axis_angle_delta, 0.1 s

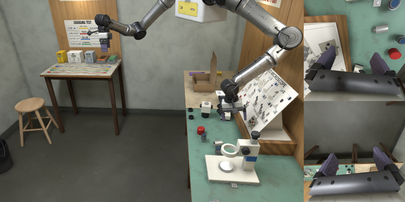R 541 -253 1204, 1 0 -100, -39 -92 -1, 94. L 70 473 946, -20 18 -96, 70 -66 -27, 94. Base. Camera 836 1172 1587, -34 -80 -49, -91 41 -3

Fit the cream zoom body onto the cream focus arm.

right position: 0.0 0.0 0.0
left position: -1.2 -4.7 -1.3; rotation: 0.96 -0.26 -0.12 4.1
base: 0.0 0.0 0.0
